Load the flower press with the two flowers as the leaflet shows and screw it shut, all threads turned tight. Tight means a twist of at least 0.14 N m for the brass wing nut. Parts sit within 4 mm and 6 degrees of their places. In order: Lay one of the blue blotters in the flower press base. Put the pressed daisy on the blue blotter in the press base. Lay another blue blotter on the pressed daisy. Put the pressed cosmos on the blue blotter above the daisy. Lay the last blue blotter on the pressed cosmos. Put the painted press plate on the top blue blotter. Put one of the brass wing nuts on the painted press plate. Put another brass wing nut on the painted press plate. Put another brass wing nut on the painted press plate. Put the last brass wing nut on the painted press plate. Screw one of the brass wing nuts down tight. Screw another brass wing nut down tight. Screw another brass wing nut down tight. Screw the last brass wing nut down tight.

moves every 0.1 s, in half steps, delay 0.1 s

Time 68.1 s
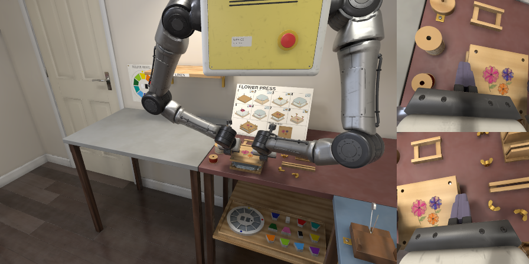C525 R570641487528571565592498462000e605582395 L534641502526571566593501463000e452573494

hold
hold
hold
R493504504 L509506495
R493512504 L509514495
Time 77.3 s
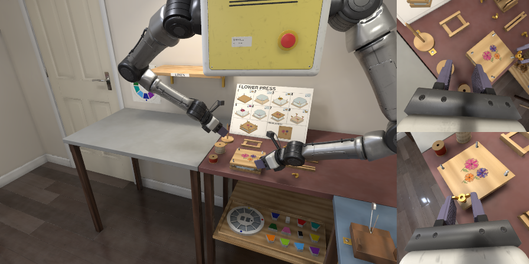C525 R559642472444556560574503567033e639575399 L524622512567571523533500406042e428541511

R499516498
hold
hold
hold
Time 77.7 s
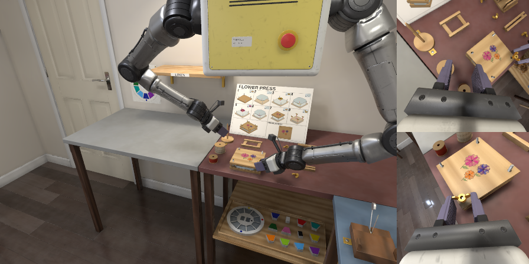C525 R558645471442555560574505567033e638576398 L524622512567571523533500406042e428541511

R498506501
R500510500500498500510
R500508500
hold
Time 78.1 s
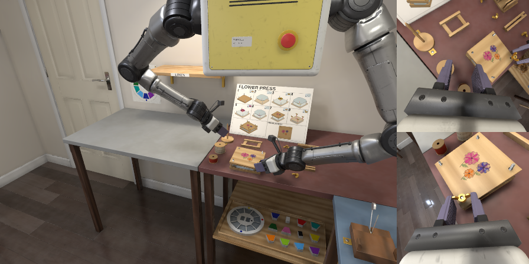C525 R559646471441555560574505567037e637576399 L524622512567571523533500406042e428541511

hold
R501496502 L503500497502500499500
R506474500498502501500 L524498482502502496500
R517450501496506501500e536482495 L549498462503506495500
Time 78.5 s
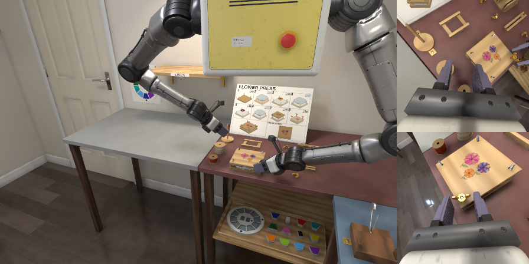C525 R559644472441555560574506567043e639575399 L525622511567570523532500405042e429542511

R550442520486520496500e551476503 L579502444505510493500
R580448547478534493500e554476516 L592508433505512490500
R599458568476542491500e545482522 L600516429505512488500
R606468572479546492500e531488518 L599522427507510486500
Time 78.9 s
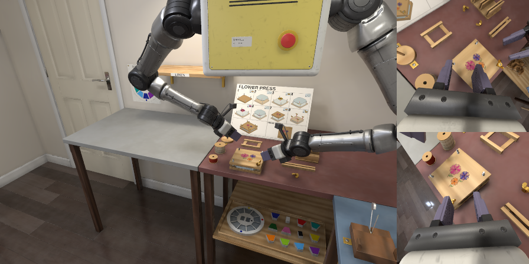C525 R573633480457565563586510550043e649571401 L543624499573565520525502403042e441554511

R607476571482550492500e516494512 L597526423507510486500
R610478571486552491500e506500510 L599526425507508486500
R610478574492552491500e495506510 L599528427505508485500
R610478574498552491500 L597530426502506485500
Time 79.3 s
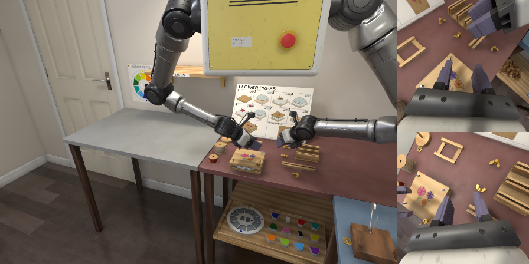C525 R595628495484573566599508515043e651570404 L564629484581556518519504402042e458570503

R610480574501552492500 L596532427502502485500
R610482574505552490500 L594532428502500485500
R607486571508550491500 L592532433500496484500e579550418
R599488565511548491500 L584532438497492487500e578542419
